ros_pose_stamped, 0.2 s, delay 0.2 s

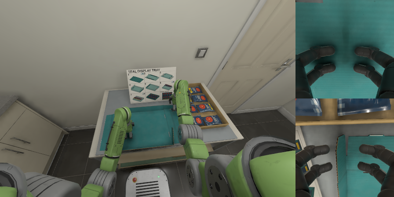R 583 -270 49, 7 0 -100, -100 -1 -7, 49, tips 19 -33 131, 18 32 131, -18 32 131, -18 -32 131. L 410 102 9, 1 0 -100, 100 1 1, 32, tips 18 24 131, 18 -24 130, -18 -24 131, -18 25 131. Base. Camera 107 -8 737, 65 -6 -76, -9 -100 0
right_pose: {position: {x: 0.5827, y: -0.2702, z: 0.0485}, orientation: {x: -0.709, y: 0.704, z: -0.023, w: 0.024}}
right_gripper: {position: 0.0488}
right_thumb: {thumb_x: 0.0188, thumb_y: -0.0326, thumb_z: 0.1309}
right_index: {index_x: 0.0184, index_y: 0.0322, index_z: 0.1306}
right_middle: {middle_x: -0.0184, middle_y: 0.0318, middle_z: 0.1307}
right_ring: {ring_x: -0.0184, ring_y: -0.0320, ring_z: 0.1306}
left_pose: {position: {x: 0.4101, y: 0.1024, z: 0.0095}, orientation: {x: 0.704, y: 0.710, z: 0.001, w: 0.004}}
left_gripper: {position: 0.0320}
left_thumb: {thumb_x: 0.0185, thumb_y: 0.0236, thumb_z: 0.1308}
left_index: {index_x: 0.0184, index_y: -0.0244, index_z: 0.1305}
left_middle: {middle_x: -0.0184, middle_y: -0.0245, middle_z: 0.1306}
left_ring: {ring_x: -0.0184, ring_y: 0.0248, ring_z: 0.1307}
base: {forward: 0.0000, left: 0.0000, turn_left: 0.000}

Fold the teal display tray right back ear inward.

right_pose: {position: {x: 0.5560, y: -0.2705, z: 0.0233}, orientation: {x: -0.709, y: 0.704, z: -0.023, w: 0.023}}
right_gripper: {position: 0.0485}
right_thumb: {thumb_x: 0.0189, thumb_y: -0.0317, thumb_z: 0.1308}
right_index: {index_x: 0.0184, index_y: 0.0320, index_z: 0.1305}
right_middle: {middle_x: -0.0184, middle_y: 0.0311, middle_z: 0.1307}
right_ring: {ring_x: -0.0184, ring_y: -0.0317, ring_z: 0.1305}
left_pose: {position: {x: 0.4079, y: 0.1026, z: -0.0023}, orientation: {x: 0.703, y: 0.711, z: 0.001, w: 0.002}}
left_gripper: {position: 0.0388}
left_thumb: {thumb_x: 0.0185, thumb_y: 0.0233, thumb_z: 0.1310}
left_index: {index_x: 0.0184, index_y: -0.0306, index_z: 0.1355}
left_middle: {middle_x: -0.0184, middle_y: -0.0278, middle_z: 0.1346}
left_ring: {ring_x: -0.0184, ring_y: 0.0258, ring_z: 0.1317}
